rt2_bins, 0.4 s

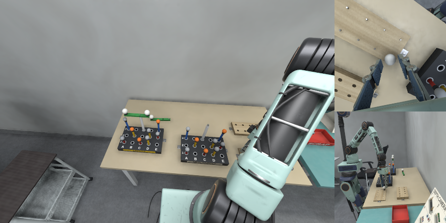R 381 -300 57, 0 0 -100, -70 72 0, 45. Base. Camera -1 140 757, 67 5 -74, 7 -100 0

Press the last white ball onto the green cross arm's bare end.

0 127 128 117 128 128 128 172 128 128 128
